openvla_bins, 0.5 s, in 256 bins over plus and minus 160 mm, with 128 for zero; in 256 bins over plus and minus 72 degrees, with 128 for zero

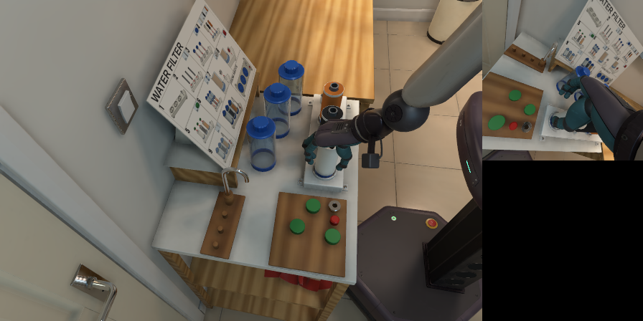R 201 3 795, 9 56 82, -90 -31 31, 51, tips 15 15 124, 24 81 126, 6 81 125, -10 40 65, -21 39 59. Base. Camera 868, -9 -57 -82

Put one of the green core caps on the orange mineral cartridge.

128 183 189 128 129 129 142 128 128 128 128 128 128 128 128 128 128 128 128 127 128 128 128 128 128
